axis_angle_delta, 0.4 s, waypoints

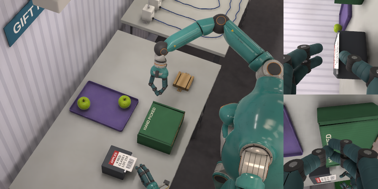R 510 -111 173, -11 38 -92, -99 1 12, 0, tips 0 -4 144, 12 4 146, -12 4 146. L 453 284 91, 79 -62 0, 0 0 -100, 26, tips 0 22 145, 12 -20 146, -12 -21 147. Base. Camera 216 1061 1763, 18 -57 -80, -94 -35 4

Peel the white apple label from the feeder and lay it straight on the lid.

right position: 0.0 0.0 0.0; thumb: 0.0 0.2 0.0; index: 0.0 -0.2 -0.1; middle: 0.0 -0.2 -0.1
left position: 1.8 -0.6 -1.1; rotation: 0.67 -0.52 -0.53 0.1; gripper: 2.0; thumb: 0.0 -0.4 -0.1; index: 0.0 0.2 0.0; middle: 0.0 0.3 0.0
base: 0.0 0.0 0.0
